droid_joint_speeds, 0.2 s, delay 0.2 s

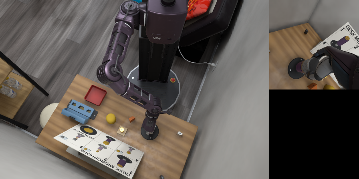R joints 93 16 -127 93 -118 58 -76, 511 -27 948, -22 3 -97, 95 -21 -22, 40, tips 14 12 104, 20 65 105, 5 65 105, -9 35 47, -18 35 43. Torso joints 784. Base. Camera 751 -81 2092, -36 -4 -93, -7 100 -2

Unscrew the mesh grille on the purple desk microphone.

[-0.01, 0.14, 0.02, -0.15, 0.59, -0.63, -2.02, 0.69, 0.000, 0.000, 0.000, 0.000, 0.000, 0.000, 0.000, 0.000, 0.000, 0.000, 0.000, 0.000, 0.000, 0.000, 0.000, -0.002, 0.000, 0.000, 0.00]
